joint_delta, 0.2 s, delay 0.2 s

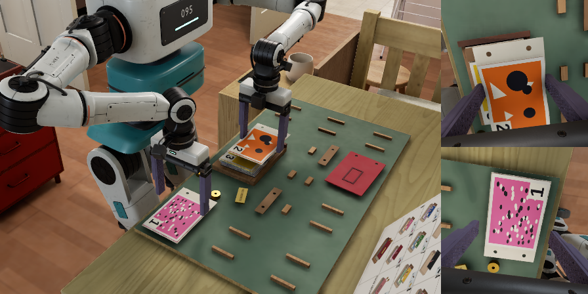R joints 99 71 -114 132 -98 76 -28, 325 -279 64, 0 0 -100, -100 1 0, 119. L joints 87 17 -94 105 -95 86 -2, 379 14 84, 0 0 -100, 100 -1 0, 102. Torso joints 381. Base. Camera 863 -970 844, -43 69 -58, 84 54 1

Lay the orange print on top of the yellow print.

R493496497497492495503500 L500501500500500499498499 B500500500
